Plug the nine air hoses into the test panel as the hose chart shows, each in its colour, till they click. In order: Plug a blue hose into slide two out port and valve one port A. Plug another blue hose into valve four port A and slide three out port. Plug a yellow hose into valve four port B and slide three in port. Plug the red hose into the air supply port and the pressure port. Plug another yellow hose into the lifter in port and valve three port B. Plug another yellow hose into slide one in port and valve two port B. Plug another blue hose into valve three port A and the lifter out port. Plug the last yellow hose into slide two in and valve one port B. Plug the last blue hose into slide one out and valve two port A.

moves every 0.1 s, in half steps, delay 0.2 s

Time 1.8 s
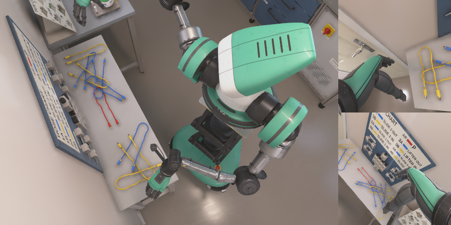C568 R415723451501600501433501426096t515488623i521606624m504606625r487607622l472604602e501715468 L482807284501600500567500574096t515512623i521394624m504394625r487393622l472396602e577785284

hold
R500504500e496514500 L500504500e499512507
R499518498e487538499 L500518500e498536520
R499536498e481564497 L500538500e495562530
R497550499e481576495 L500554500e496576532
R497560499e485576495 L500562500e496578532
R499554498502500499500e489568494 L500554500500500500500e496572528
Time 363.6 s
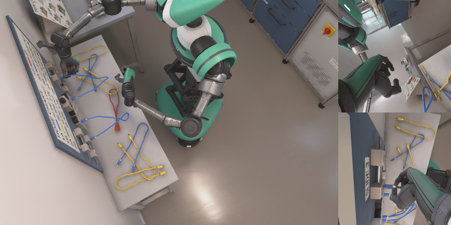C568 R366792410492562422501579562000t518538605i519553607m507546562r489544555l478542551e424752495 L429806429426529560437500422014t517474607i518433608m506456574r490460566l478461559e522790346

Rt503520487
R478500494
hold
hold
hold
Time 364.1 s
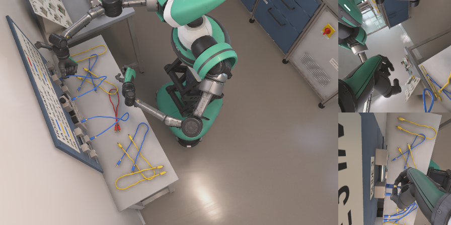C568 R365791409492562422501579562000t517539604i519554607m507546562r489544556l478542551e424752492 L430806430426529560437500422014t517474607i518433608m506456574r490460566l478461559e522790346

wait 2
R487498501
R495498504
R500498506
R506498508
R506498508
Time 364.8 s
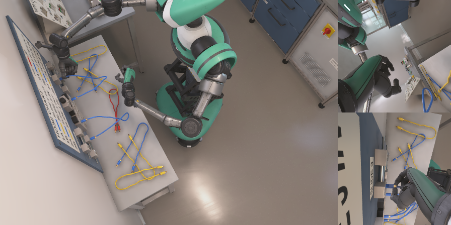C568 R365791409492562422501579562000t517538605i519553607m507546562r489544556l478542551e424752495 L429807429426529560437500422014t517474607i518433608m506456574r490460566l478461559e522790346

hold
hold
R504496505
hold
R503496503t503518489i504482487m500499501r500499501l500500501
R500496500t502508496i502493494m500499504l500500503
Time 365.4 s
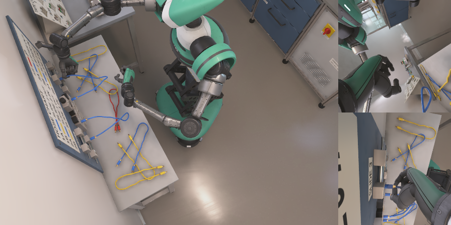C568 R366792410492562422501579562000t517538605i519553607m507546562r489544555l478542551e424752496 L428807429426529560437500422014t517474607i518433608m506456574r490460566l478461559e522790346

R501498497t501496501i499506499m500499506r500498505l501498506
R504498500t501491501i499511500m500500508r500498506l501498507
R505498502t500490502i497512501r501499506
R504498505t500493501i498508500m500500505l501499503
R511490515t500498500i499502500m500499504r500500502
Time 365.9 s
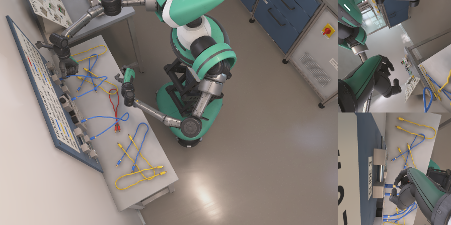C568 R366791410492562422501579562008t518531606i519563608m507544571r490541562l478540558e424752495 L429807429426529560437500422014t517474607i518433608m506456574r490460566l478461559e522790346

R521474535r500500502
R540458555t500501500i500498500
R563452574r500500502
R568476582509508501500t500502500r500499501
R553520586523518503500t500505498i500496498m500500499
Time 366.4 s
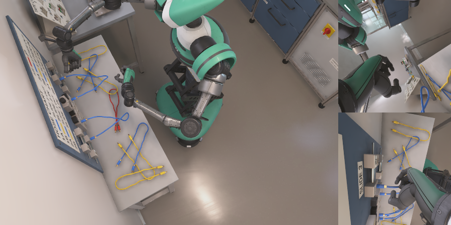C568 R374785419492561422501579562010t518529606i518565607m507543574r490541565l479539559e424750509 L429807429426529560437500422014t517474607i518433608m506456574r490460566l478461559e522790346

R527568575535528505500t500501500i500498500m499500500
R504600561541534505500t500502499i500497499
R489616552545536503500t501508497i502492497m500500497r500501498l500501498e493516477
R486620549546534502500t500499500i500499500m501500500r500500501l500500501e490516461 Le498494494
R483616548546532502500t501504499i501495499m500500499r500500499l500500499
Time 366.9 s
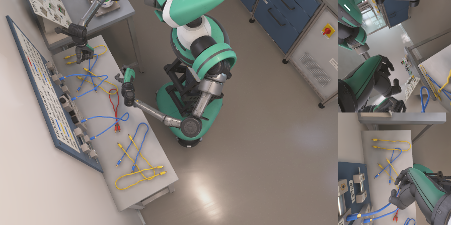C568 R379804439471581449517556581000t518536604i519558605m506543572r490541565l479539558e426752518 L429807429426529560437500422014t517474607i518433608m506456574r490460566l478461559e522791346

R485614547546532502500t500496502i499504502m500500502r500500501l500500501
R484616545541530500500i499503502
R484612539534524499500t499497502
R484600530523516499500
R486582519513508501500
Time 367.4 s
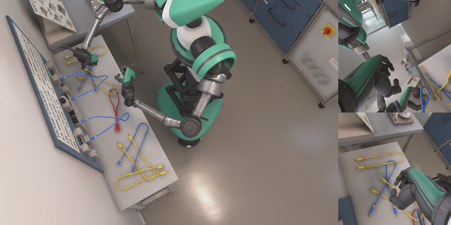C568 R374831451463592485536528589005t518533606i518561608m506543574r490541566l479539559e424761504 L429807429426529560437500422014t517474607i518433608m506456574r490460566l478461559e522790345

R489554511
R495524504
R498504501500500500500
hold
hold
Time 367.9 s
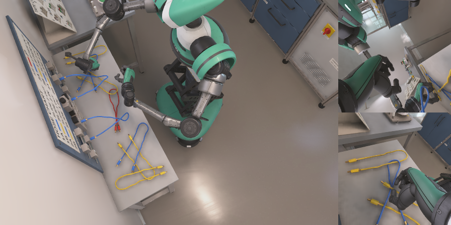C568 R372843454463593493539523589005t517532607i518562608m506543574r490541566l479539559e424766499 L429807429426529560437500422014t517474607i518433608m506456574r490460566l478461559e522790345

hold
hold
R497522508500498500500t500499500
R490542513500496500500
R491550510
R494538500
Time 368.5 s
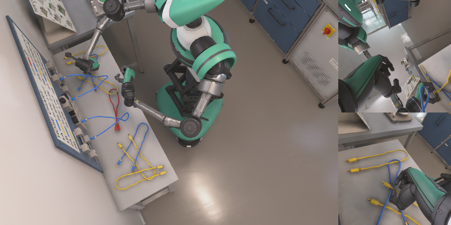C568 R371848456463593492538523590006t517532607i518562608m506543574r490541566l479539559e425768499 L429807429426529560437500422014t517474607i518433608m506456574r490460566l478461559e522790345

R499522498
hold
Ri500501501
R499506498t500501499
hold
